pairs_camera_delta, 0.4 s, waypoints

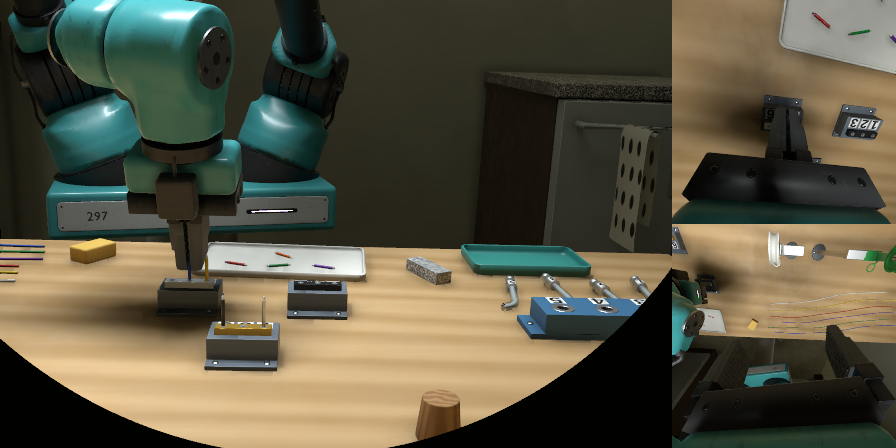R -382 -238 582, -3 97 24, -96 3 -27, 94. L -136 24 683, -2 88 48, 100 2 0, 2. Camera 1067, 3 -97 -24

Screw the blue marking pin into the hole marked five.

R: position x=+0 y=+0 z=+0 | L: position x=+0 y=+0 z=+0 rotation rx=-0.1 ry=+0.5 rz=+0.1 grip=-2
